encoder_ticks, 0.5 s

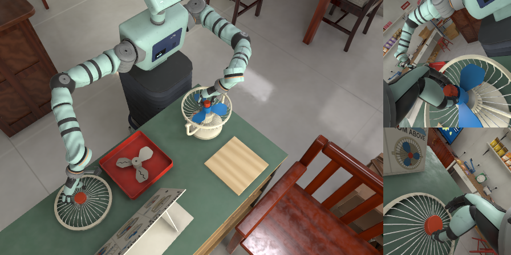R joints 82 110 -94 77 -122 66 -123, 413 -738 98, 0 0 -100, 22 -98 0, 58, tips 12 4 105, 18 74 106, 3 75 106. L joints 100 23 -55 66 147 -105 -24, 489 -90 180, 0 1 -100, 56 83 1, 25, tips 13 -20 104, 18 -57 106, 3 -57 105. Torso joints 175. Base. Camera 1000 -688 1230, -38 37 -85, 69 72 1
2983,3304,975,2928,658,2798,649,58,12,4,105,18,74,106,3,75,106,3188,2305,1423,2804,3715,850,1773,25,13,-20,104,18,-57,106,3,-57,105,175,0,0,2048

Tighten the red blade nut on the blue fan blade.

2982,3303,975,2926,660,2797,649,58,12,4,105,18,74,106,3,75,106,3193,2439,1344,3078,3383,1176,2238,37,13,-15,104,18,-65,105,3,-65,105,175,0,0,2048
